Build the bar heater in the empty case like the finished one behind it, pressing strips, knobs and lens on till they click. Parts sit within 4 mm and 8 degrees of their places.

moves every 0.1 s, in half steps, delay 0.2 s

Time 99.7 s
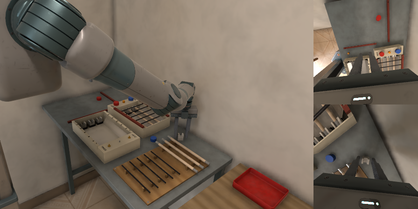C527 R542682514500600500600500503046e512591437 L419632569500600500575500566025e334569560

R499498498500500500460
R499498498502500499490
R499494498502500499490
R499478496500500500490
R499458496
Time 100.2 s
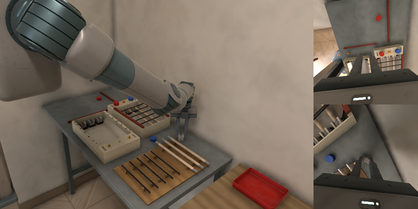C527 R542682514500600500600500503027e512592437 L419632569500600500575500566025e334569560

R499426496500496500500
R496402495500492500500
R485384494500482500500
R465384490500476500500
R431416482499470498500
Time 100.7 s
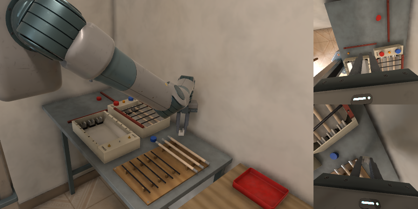C527 R541668514501600500600499507027e517591431 L419632569501600500575500566025e334569560

R397454473496470495500
R372486468495470494500e485534479
R364496468495472494500
R362500469495472494500
R359500469493472495500
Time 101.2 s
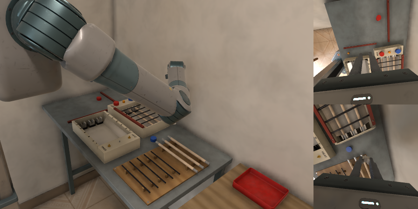C527 R524657510505600499597496526027e518595425 L419632569500600500575500566025e334569560

R359500469495472494500
R361500467495472494500
R362500469496470495500e480506519
R362502469495470494500e497480534
R371508470495468494500e506462547
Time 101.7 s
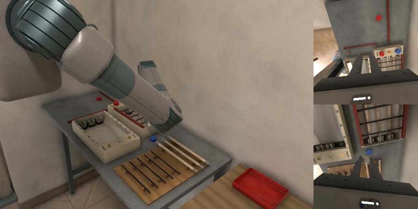C527 R495657504510599497589492545027e510602425 L419632569500600500575500566025e334569561

R381520469494468492500e490474547
R407538476495474494500
R438554484496482495500
R467564488
R488566495
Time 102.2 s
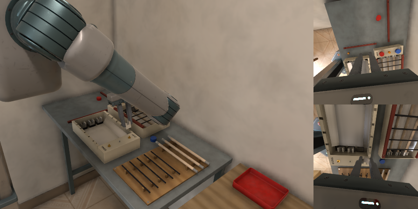C527 R470661499517599497577489563027e508599433 L419632569500600500575500566025e334569561

R497558497500498500500
R500548497
R500530497
hold
hold
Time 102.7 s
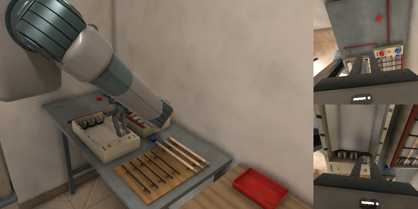C527 R468674499517598496575490566027e504602431 L419632569500600500575500566025e334569561

hold
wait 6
R500504497
R502512496500502500500
R501516494
R499514496
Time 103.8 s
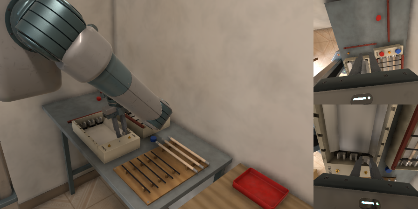C527 R468675499517598496575490566027e504603431 L419632569500600500575500566025e334569561

R493508498
R492506499501500502500
R493504498503500510500
R497504497505500519500
R500506497506500526500
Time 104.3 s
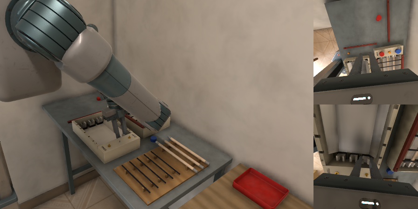C527 R467678498517598496575490565027e503604430 L419632569501600500575500566025e334569561

R503508497507500528500
R503510497504500520500
R503510497
hold
R500504497
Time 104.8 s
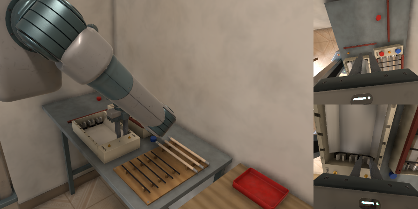C527 R468680498500600500576500565027e507605424 L419632569500600500575500566025e334569561

hold
hold
hold
R500498497501500502510
R500498497500500500509
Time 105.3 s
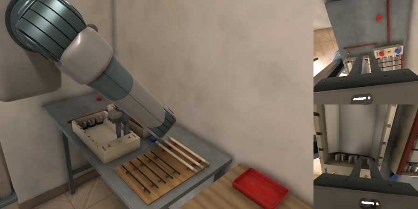C527 R468681498500600499576500565027e507605424 L419632569500600500575500566025e334569561

hold
hold
R502496499
R500480497
R500456497
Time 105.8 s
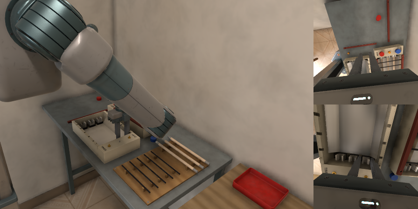C527 R468681498500600499576500565036e507605424 L419632569501600500575500566025e334569561

R500426497
R509406495
R539408481
R574424464500500500497
R607450450
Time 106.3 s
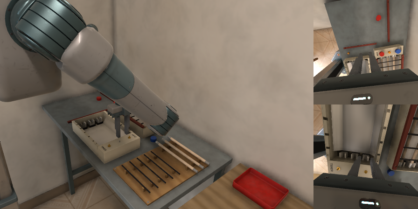C527 R469667498500600500576500565036e512601424 L419632569501600500575500566025e334569561

R625472443e579460426
R632488440
R632496440
R632498440
R632500440
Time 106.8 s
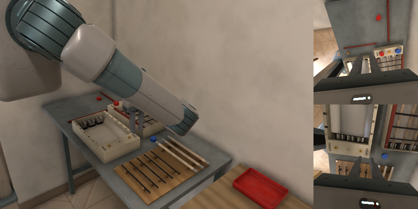C527 R491661488500600500576500565033e528594408 L419632569501600500575500566025e334569560

R633502441
R630510441
R620522444500498500497
R605534452
R573542466
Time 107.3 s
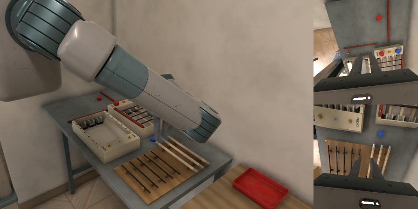C527 R519662476500600500576500565033e537587391 L419632569501600500575500566025e334569560

R542542478
R518528490
R506514495
hold
hold
